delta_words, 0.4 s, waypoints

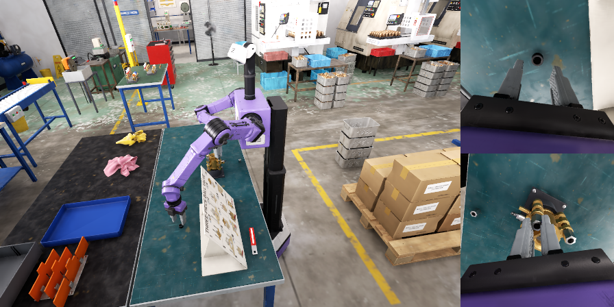R -119 818 1220, 1 100 0, -71 0 -71, 16. L -308 927 820, 0 100 0, 93 0 -37, 44. Base. Camera 982, -3 55 83, 100 6 0

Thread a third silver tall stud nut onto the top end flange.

R down 2 cw 52 close 16 L left 1 near 1 B500500500
